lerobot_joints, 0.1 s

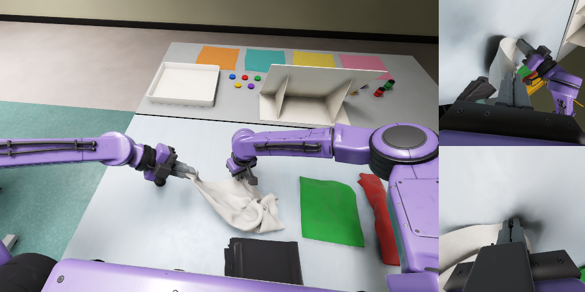R joints 91 17 61 91 -70 -72 60, 467 -34 14, 0 0 -100, 55 -83 0, 7. L joints 136 66 22 133 -38 -26 -115, 385 123 164, 13 -73 -67, 59 -48 64, 6. Torso joints 718. Base. Head 6 54. Camera 122 7 684, 58 6 -81, 10 -100 0
{"right_j1.pos": 90.6, "right_j2.pos": 17.3, "right_j3.pos": 61.2, "right_j4.pos": 90.9, "right_j5.pos": -69.9, "right_j6.pos": -72.2, "right_j7.pos": 60.0, "right_grip.pos": 7, "left_j1.pos": 136.2, "left_j2.pos": 66.0, "left_j3.pos": 22.3, "left_j4.pos": 133.4, "left_j5.pos": -38.4, "left_j6.pos": -25.8, "left_j7.pos": -115.3, "left_grip.pos": 7, "t1.pos": 717.9, "forward.pos": 0.0, "left.pos": 0.0, "turn_left.pos": 0.0, "pan.pos": 5.7, "tilt.pos": 54.4}

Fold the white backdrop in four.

{"right_j1.pos": 90.3, "right_j2.pos": 17.1, "right_j3.pos": 61.0, "right_j4.pos": 90.7, "right_j5.pos": -70.2, "right_j6.pos": -71.9, "right_j7.pos": 60.0, "right_grip.pos": 2, "left_j1.pos": 136.1, "left_j2.pos": 66.0, "left_j3.pos": 22.5, "left_j4.pos": 133.3, "left_j5.pos": -38.2, "left_j6.pos": -25.9, "left_j7.pos": -115.4, "left_grip.pos": 0, "t1.pos": 717.7, "forward.pos": 0.0, "left.pos": 0.0, "turn_left.pos": 0.0, "pan.pos": 5.7, "tilt.pos": 54.5}
